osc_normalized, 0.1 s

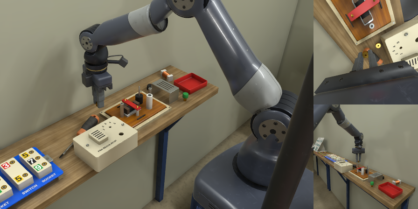R 565 204 82, 1 0 -100, -100 9 -1, 17. Base. Camera -242 671 720, 61 -55 -57, -64 -76 4

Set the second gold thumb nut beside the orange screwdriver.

[0.019, 0.064, -0.015, -0.003, 0.003, -0.250, 1.00, 0.000, 0.000, 0.000]
